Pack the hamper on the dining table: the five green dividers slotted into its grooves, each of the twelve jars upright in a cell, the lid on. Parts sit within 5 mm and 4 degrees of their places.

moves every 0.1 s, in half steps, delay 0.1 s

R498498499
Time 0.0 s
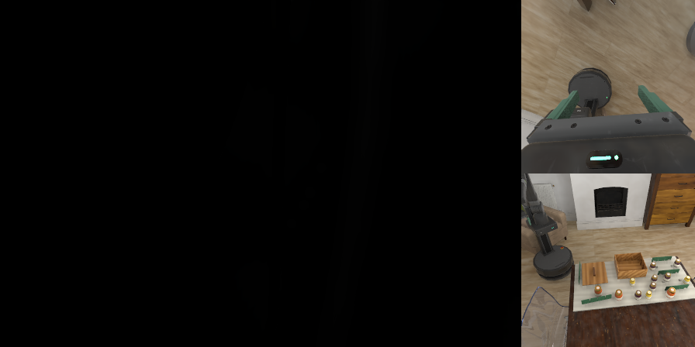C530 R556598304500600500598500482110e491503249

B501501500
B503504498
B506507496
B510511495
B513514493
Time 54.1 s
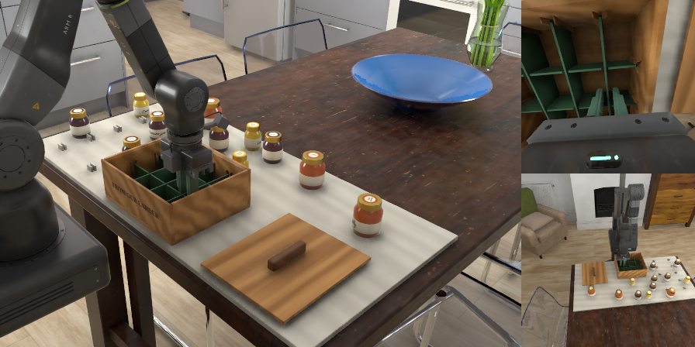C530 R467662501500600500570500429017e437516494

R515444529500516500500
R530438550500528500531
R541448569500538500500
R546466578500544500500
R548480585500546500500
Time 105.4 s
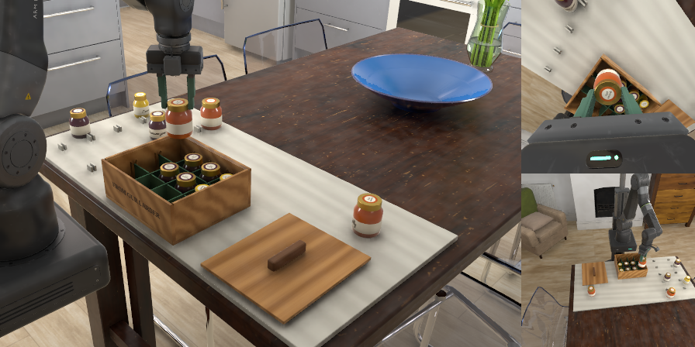C530 R457627540500600500600500499046e413506487

R498510499
hold
hold
hold
R500514500
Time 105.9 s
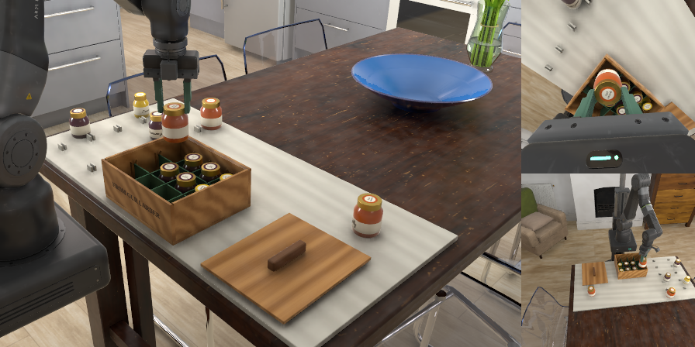C530 R456630540500600500600500499046e413507489

R500530500
R498544499
R500550497
R500552497
R498552499
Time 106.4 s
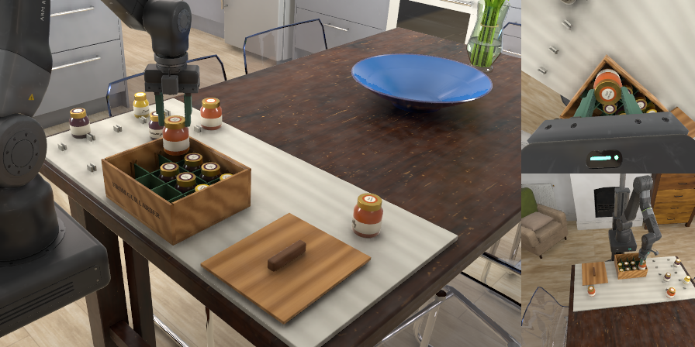C530 R456639540500600500600500499046e416510496

R498548499
R500542497
R500532497
R500522497501498498510
R500510497501498498505
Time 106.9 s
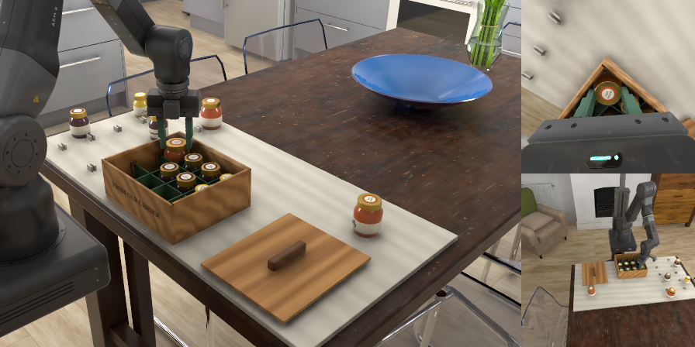C530 R456652540500600500600500499046e421515505

R498500499
hold
hold
hold
hold
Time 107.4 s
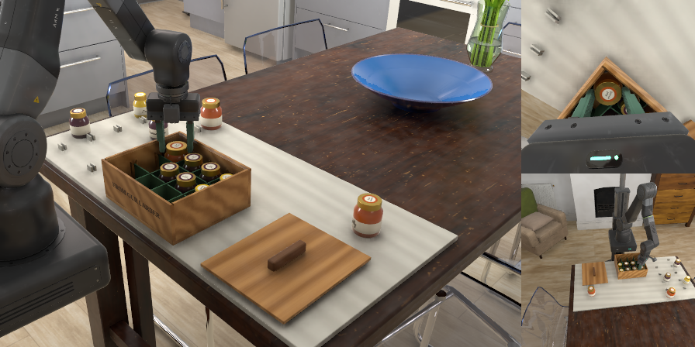C530 R456654540500600500600500500051e421516506

hold
R500480497
R498458499502500501503
R498432499
R496420505
R486440535500502500500
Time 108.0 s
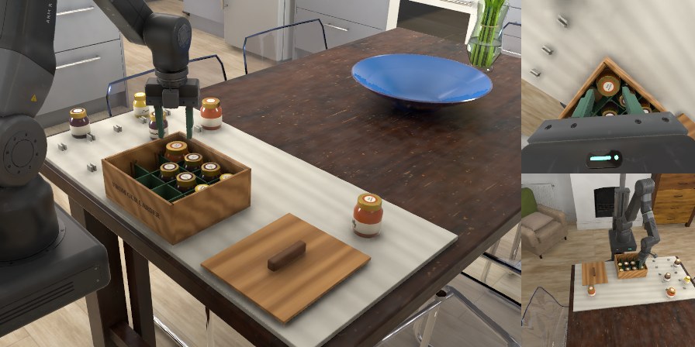C530 R456643541500600501600500500053e418512500

R473470568497504500500
R466490587497504500500
R464498590500504500500
R465500589502504501500
R466500587502504501500
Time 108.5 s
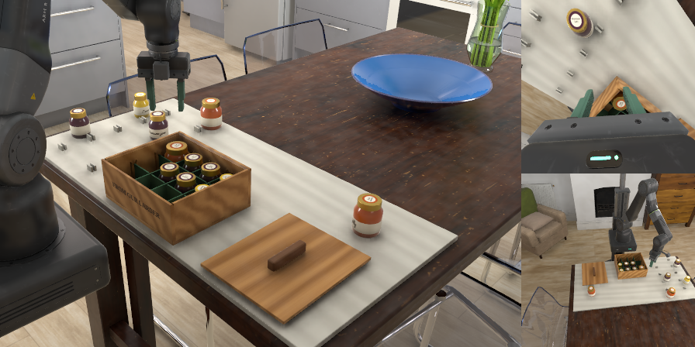C530 R448637561500600500600500497054e413513503

R466502587502504501500
R464506586502504501500
R466516584501504498500
R469526577501504498500
R480536553
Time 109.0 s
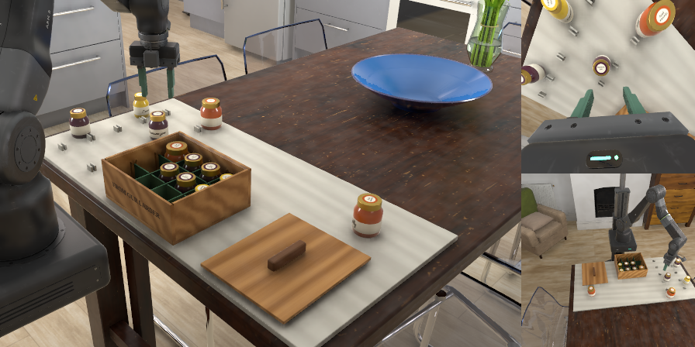C530 R438640586500600500600499493054e410521518

R489538527502502501500
R496532509
R497522500
R500510497
R500502497
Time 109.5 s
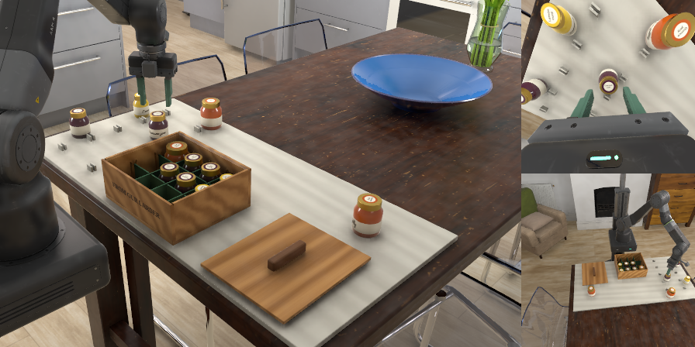C530 R436648592500600500600500492054e409528527

hold
hold
R501518498
R503536500
R500538500
R500528497500500500460
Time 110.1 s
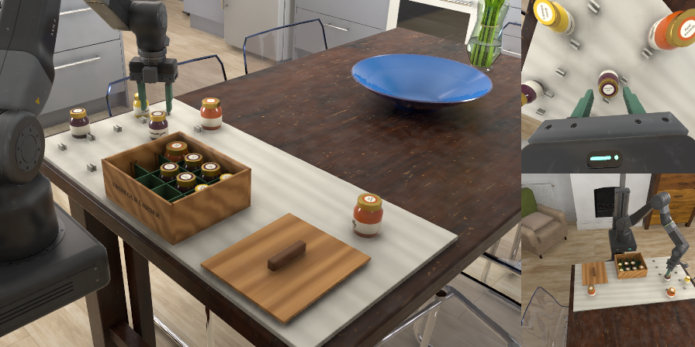C530 R436653592500600500600500492054e409531530

R500516497500500500460
R501504498503500500460
hold
R500498497500500500500
R500498497500500500460
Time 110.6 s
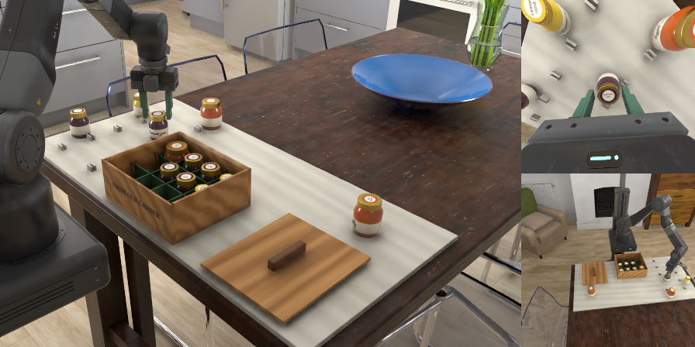C530 R436657592500600501600500492040e410533531

R500498497500500500500
hold
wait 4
R500478497
R499456494
R501428483
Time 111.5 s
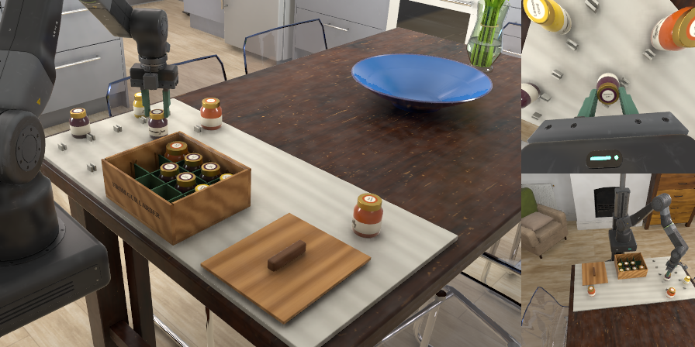C530 R436654592500600500600500492039e410532531

R503412470
R505410451
R505424434
R508442418
R509456406
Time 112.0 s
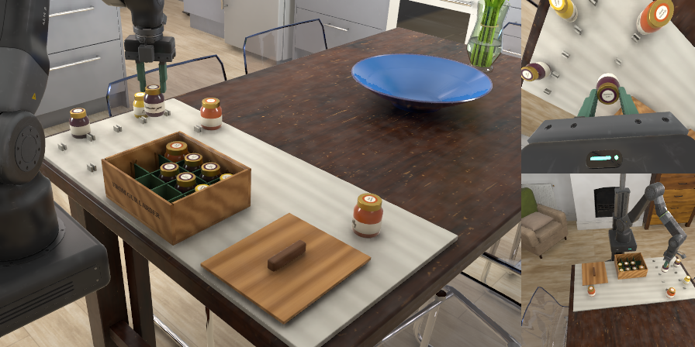C530 R437633579500600501600500492039e408518514

R508472400
R509484399
R511492397
R508496398
R508496398
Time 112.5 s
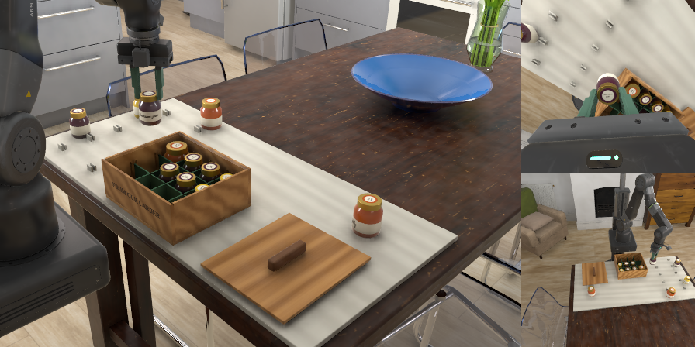C530 R440628552500600501600500492039e407507494

R509496396
R509498396
R508498398
R509498399
R509498403
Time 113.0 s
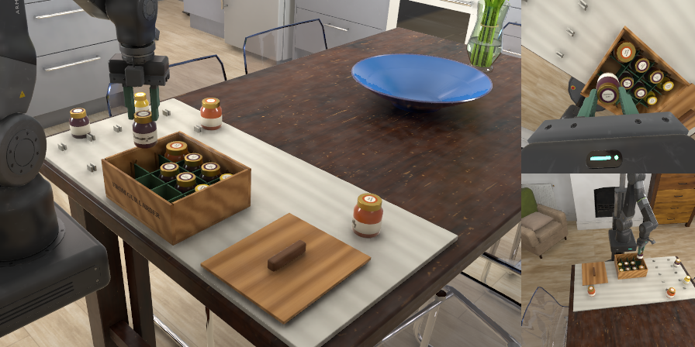C530 R442628524500600501600500492039e405502475

R508500420
R505504441
R502512468
R500516490
R502510501
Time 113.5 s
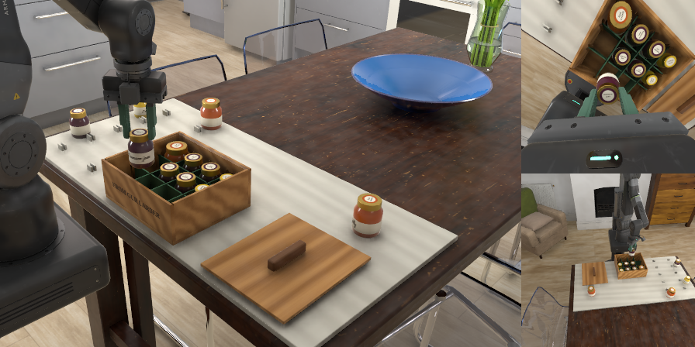C530 R443630507500600501600500492039e402500464

R502502501
R500498500500502500500
hold
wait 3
R500500500
hold
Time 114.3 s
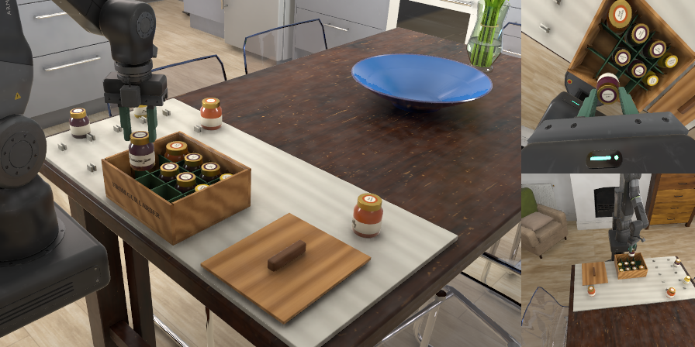C530 R443631508500600500600500491039e403500466

hold
hold
R501514498
R501532498
R500544500
R500550500
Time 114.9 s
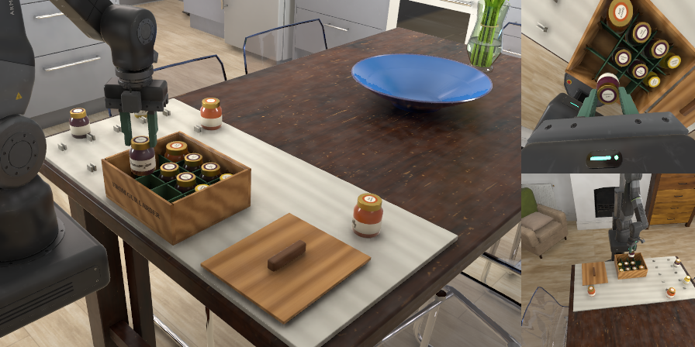C530 R444635508500600500600500491039e405501470

R498554499
R498554499
R500550500
R501544498
R500532497
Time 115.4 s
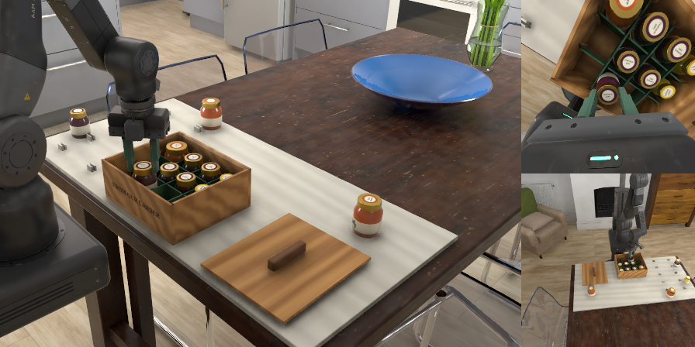C530 R443650508500600500600500491039e414506487

R498522499500500500510
R498510499500500500504
hold
hold
hold
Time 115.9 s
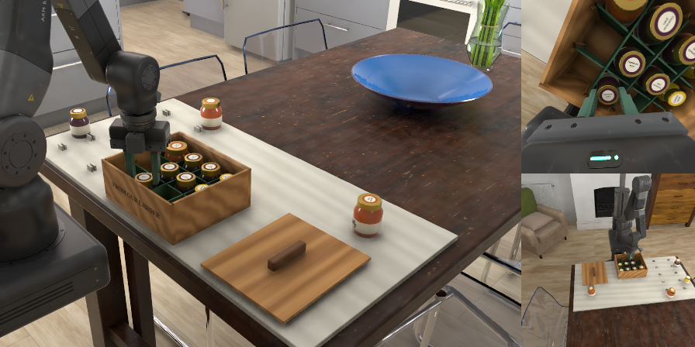C530 R443655508500600500600500491039e417509493

hold
hold
hold
R504482511
R508464529498498499520
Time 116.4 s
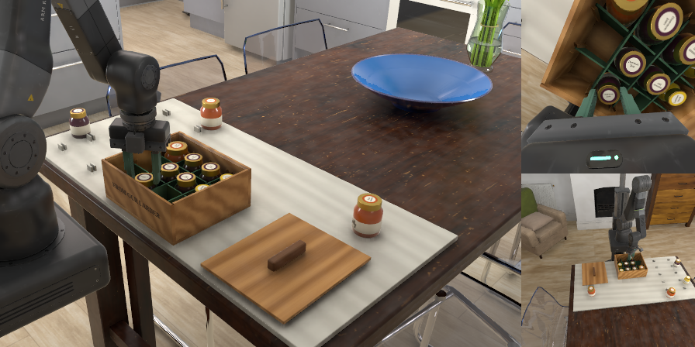C530 R443654508499600500600501491043e417509493

R513460558498496499500
R520466586500496500500
R525478602500494500500
R525488605500494500500
R527494606503494500500
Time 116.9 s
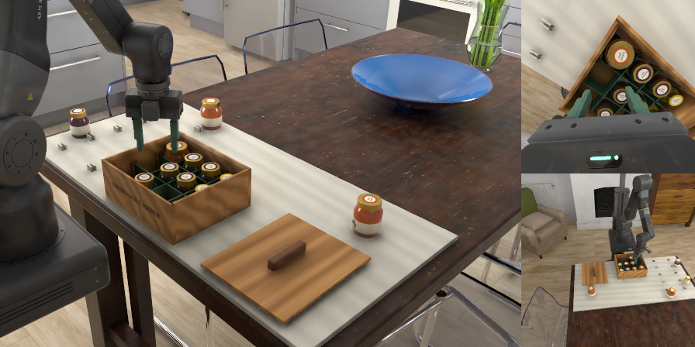C530 R449646529500600499600500495063e414508493

R525496605503494500500
R525498605500496500500
R525498605500496500500
R525498605502494501500
R525498605503494500500
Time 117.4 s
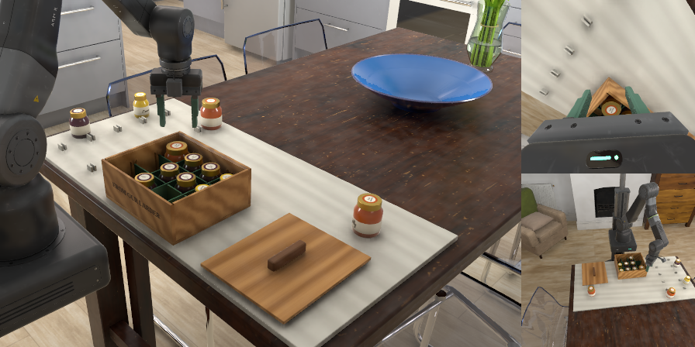C530 R456645559500600499600500500063e419516508

R525500605501494498500
R525500605500494500500
R527498603502494501500
R525498602503496500500
R525498602501496498500
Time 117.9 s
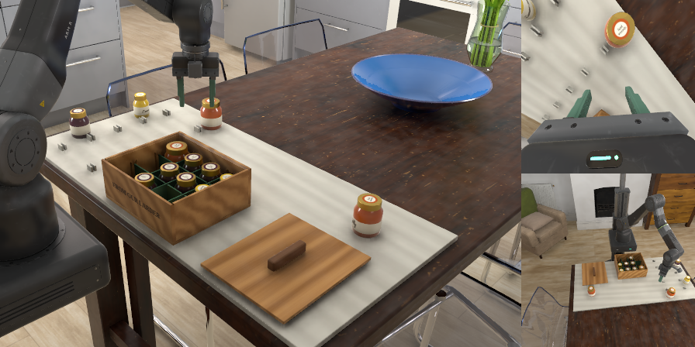C530 R464645589499600500600501505063e423530525

R523500601501494498500
R521502584
R517502561503496500500
R508508532
R501516508
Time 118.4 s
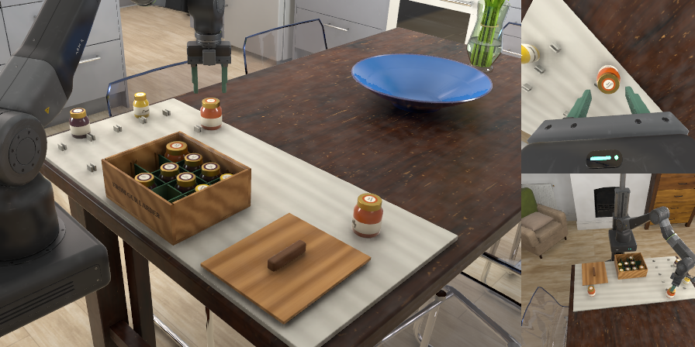C530 R469646611500600500600500510063e426546539

R500512497
hold
hold
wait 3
R501496496
hold
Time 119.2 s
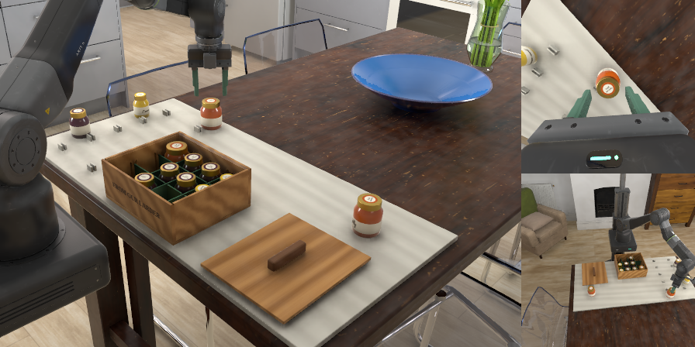C530 R469648612500600500600500510063e427548540

hold
hold
R500512497
R500528497
R501530498
R501524498500500500460
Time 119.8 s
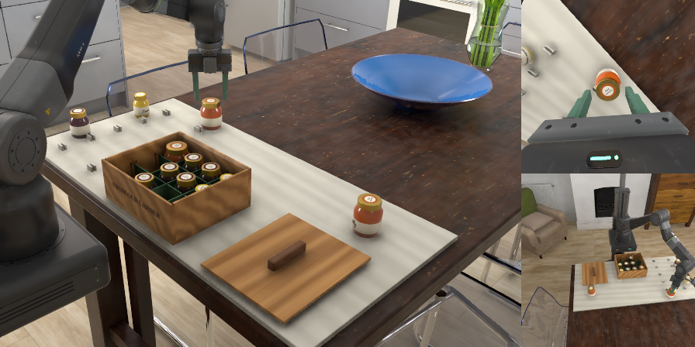C530 R469652612500600500600500510063e427549541

R500512497500500500460
R500504497500500500460
hold
R500498497500500500460
R500498497500500500490
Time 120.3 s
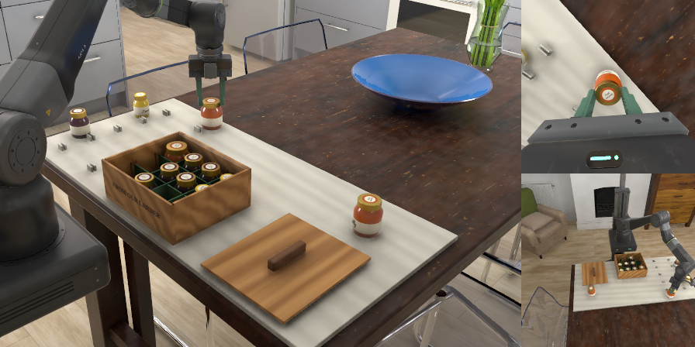C530 R470655612500600500600500510047e428551542

R500498497500500500490
R500498497500500500490
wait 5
R500478497
R499454494
R495424484
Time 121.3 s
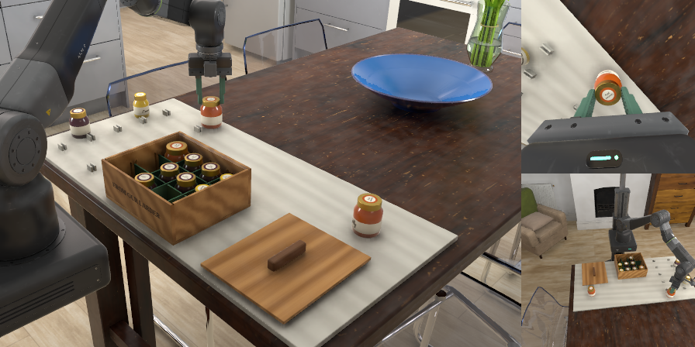C530 R469653611500600500600500510047e427551541

R492408468500498500500
R486408452
R481422435500496500500
R476440419
R474456409499496502500
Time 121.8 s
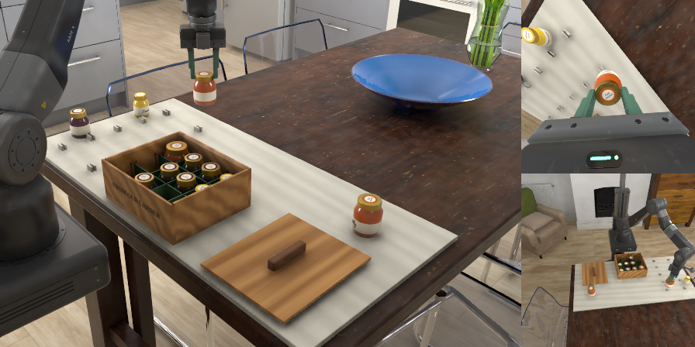C530 R466631599501600500599499512047e423534529

R473472404499494502500
R471484400500494500500
R469490398500494500500
R469494398499494502500
R470498401499494502500
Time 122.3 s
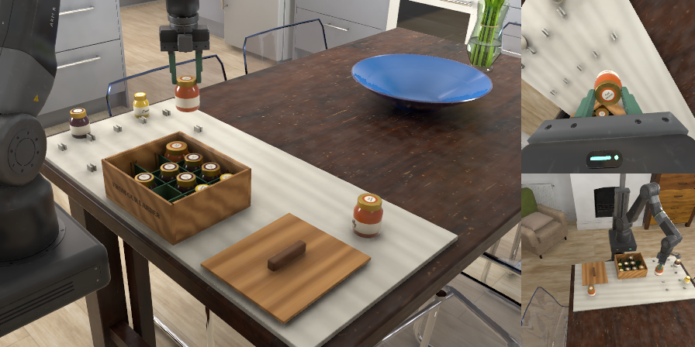C530 R458626573500600500599500517047e417517509

R470498401500494500500
R471496400500494500500
R471496400498494499500
R470496401498496499500
R472496405499496502500
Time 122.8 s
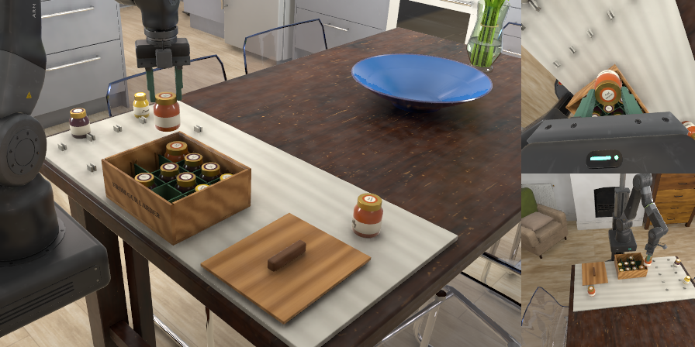C530 R449626546500600500597499523047e411507490

R476498419499496502500
R482504441500496500500
R490510470
R497514490
R500510500
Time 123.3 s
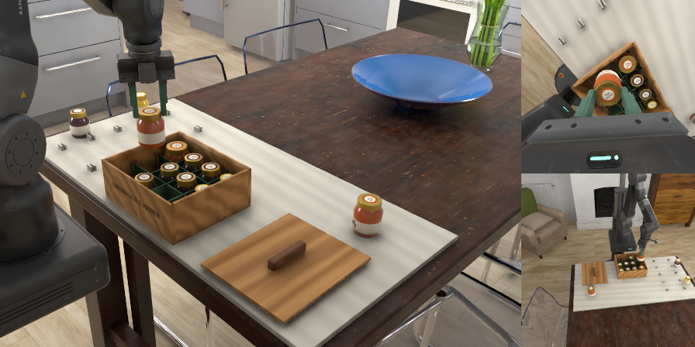C530 R444628530500600500597500526047e406503478

R500502500
hold
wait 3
R500500500
hold
hold
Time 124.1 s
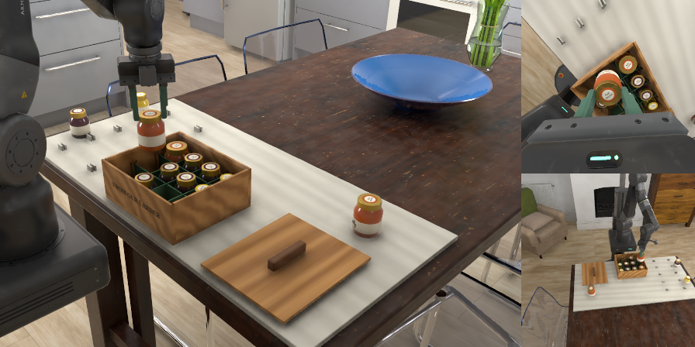C530 R444629530500600500597500525047e407503479

hold
R500512497
R500530497
R500544497
R498550499
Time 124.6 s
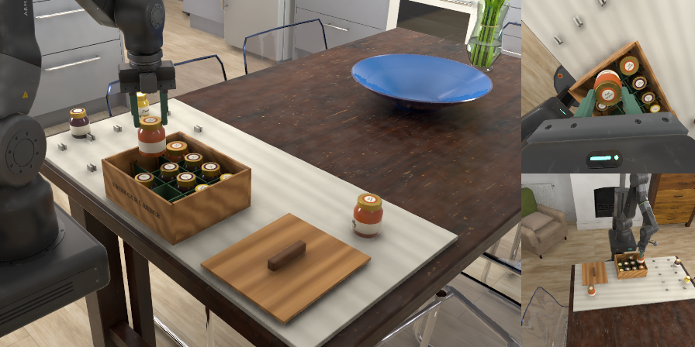C530 R445634530500600500597500525047e408504482

R500552500
R501552498
R500550497
R498544499
R498530499
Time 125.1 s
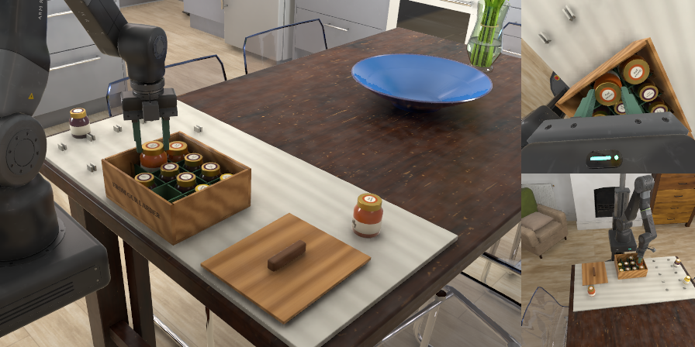C530 R445649530500600500597500525047e413509496

R500520497500500500510
R500510497500500500504
hold
hold
hold
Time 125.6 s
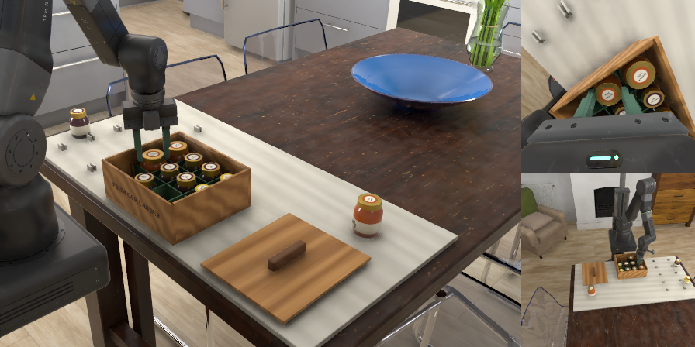C530 R444653530500600500597500525051e415512501

hold
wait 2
R500478500
R507460498500502500512
R537458485500508500500
R572468475500516500500
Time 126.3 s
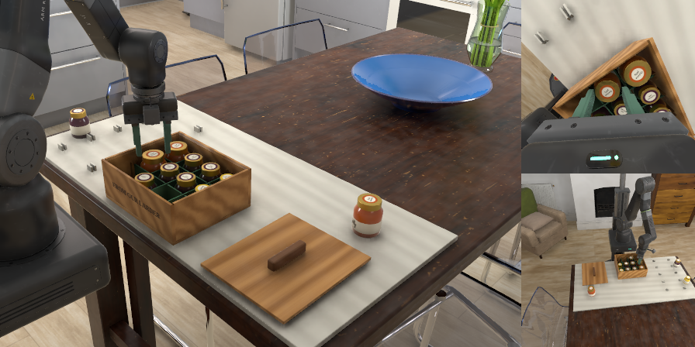C530 R445649530500600500597500525051e414510497

R592482469500520500500
R597494469500522500500
R598500467500522500500
R600502465498522499500
R600500465498522499500
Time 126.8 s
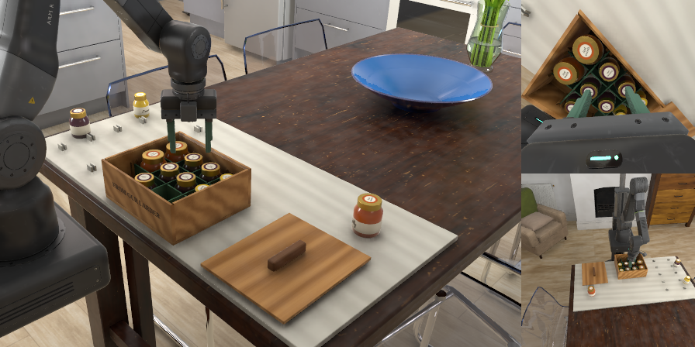C530 R469644522499600501600501507063e425510491

R598500467498522499500
R598500467500524497500
R598500467500524497500
R598500467500522500500
R598500467500522500500
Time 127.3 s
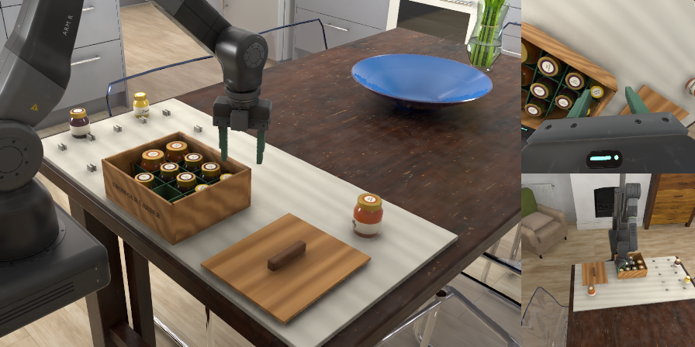C530 R496645513500600500599500485063e441515490

R598498467498522499500
R596498467500522497500
R596500467500522497500
R596500467498522499500
R597498469500522500500
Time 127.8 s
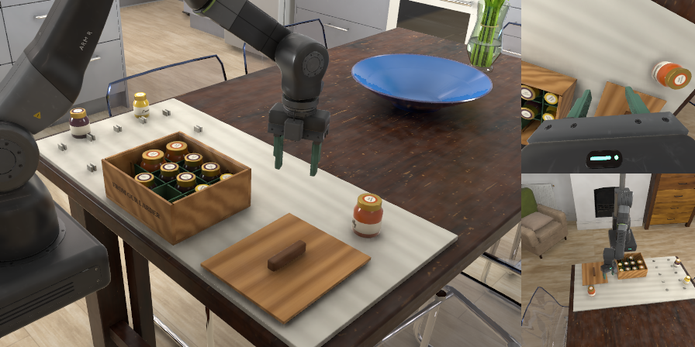C530 R524645504500600500593500464063e457524487

R597498469501522498500
R596498467500522497500
R592498469498522499500
R575500474500518500500
R555504481501512498500
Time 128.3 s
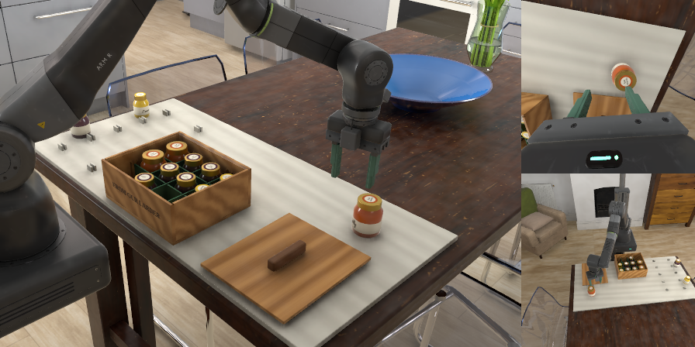C530 R551645495499600500584500445063e473537483

R529510489500506497500
R507516498
R499510502
R497502500
hold
